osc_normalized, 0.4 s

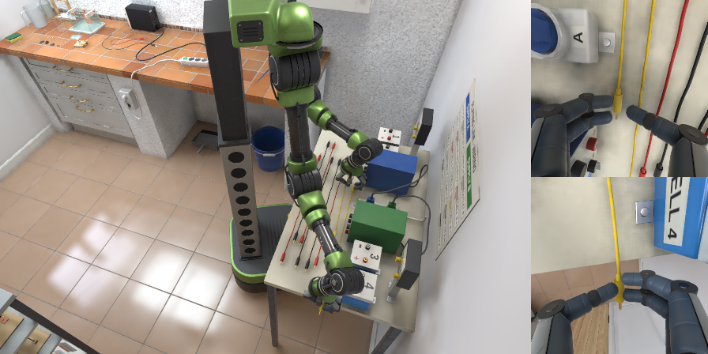R 126 -655 20, 9 -4 -100, 88 -46 10, 4, tips 0 -10 127, 12 11 130, -12 10 130. L 355 -177 27, 15 -8 -99, -88 45 -17, 15, tips 0 17 130, 12 -16 131, -12 -16 131. Base. Camera -62 -1065 1180, 4 65 -76, 99 -10 -4

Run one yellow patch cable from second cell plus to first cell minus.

[-0.002, 0.000, 0.001, 0.000, 0.000, 0.000, 1.00, 0.000, -0.006, 0.003, 0.000, 0.000, 0.000, 0.000, 0.000, 0.000, 0.000, 0.001, -0.007, 0.000, 0.000, 0.000, 0.75, 0.000, 0.000, 0.000, 0.000, 0.000, 0.000, 0.000, 0.000, 0.000, 0.000, 0.000, 0.000]
